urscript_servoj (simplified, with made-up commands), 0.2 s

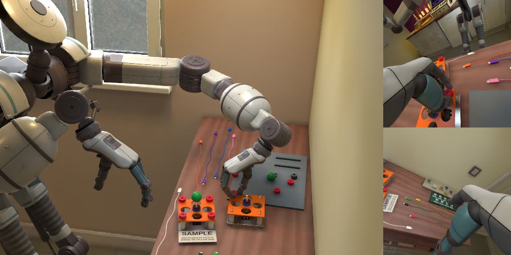R joints 83 65 -30 126 -113 98 -135, 619 -332 318, 0 0 -100, 100 0 0, 119, tips 21 -14 152, 30 130 154, 6 130 155. L joints 111 30 -97 64 128 -93 -109, 773 140 72, -1 -2 -100, 77 63 -2, 12, tips 21 -43 153, 34 -80 155, 8 -69 154. Torso joints 466. Base. Camera 1216 -1279 1059, -35 82 -45, 92 40 1
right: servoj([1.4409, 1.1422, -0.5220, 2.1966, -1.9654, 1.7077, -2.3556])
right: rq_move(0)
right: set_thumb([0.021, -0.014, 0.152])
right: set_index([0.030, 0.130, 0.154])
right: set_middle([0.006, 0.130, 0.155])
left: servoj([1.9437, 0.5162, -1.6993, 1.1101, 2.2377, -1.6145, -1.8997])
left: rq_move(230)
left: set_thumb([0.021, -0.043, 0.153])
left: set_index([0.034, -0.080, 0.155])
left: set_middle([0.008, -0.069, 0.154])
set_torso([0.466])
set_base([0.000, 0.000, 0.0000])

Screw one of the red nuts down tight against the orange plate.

right: servoj([1.4430, 1.1411, -0.5222, 2.1991, -1.9655, 1.7107, -2.3533])
left: servoj([1.9417, 0.5565, -1.6895, 1.1556, 2.2417, -1.5456, -1.7920])
left: rq_move(229)
left: set_thumb([0.021, -0.043, 0.152])
left: set_middle([0.008, -0.070, 0.153])
set_base([0.000, 0.000, 0.0001])
